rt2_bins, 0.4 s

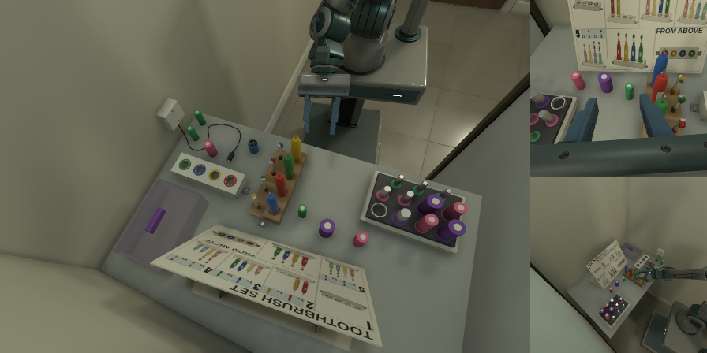R 507 -82 226, 83 7 -56, 8 -100 -1, 49. Camera 889 -54 775, -39 -20 -90, -24 96 -11

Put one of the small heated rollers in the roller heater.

0 108 50 127 127 128 86 141
